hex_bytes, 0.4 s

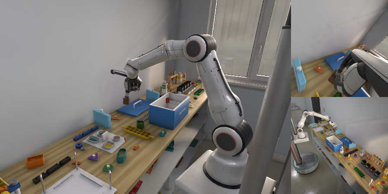R -117 428 1156, -15 98 13, 7 -12 99, 0, tips 25 52 155, 26 79 157, 10 64 89, -15 61 79, -32 59 72. Base. Camera 666, 1 35 94, 100 -2 0

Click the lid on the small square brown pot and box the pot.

384B7E7C279F7E3999FFF800800800800800800800800800800800800800800800800800800
